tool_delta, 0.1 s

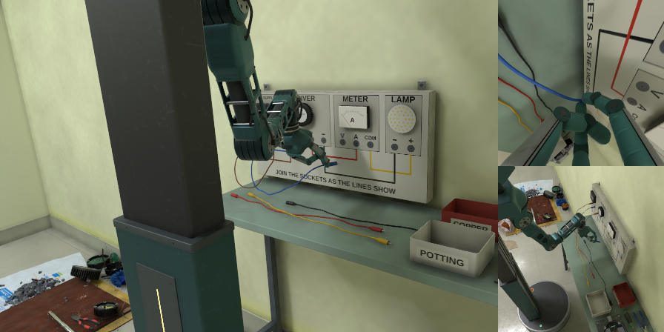R 203 368 1295, 68 71 17, 72 -70 4, 17, tips 0 30 107, 9 5 154, -9 5 154. Base. Camera 1357, -2 26 96, 100 9 0

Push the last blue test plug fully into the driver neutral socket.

R537492480503516491501t500500499i480489487m519489488 B500500500
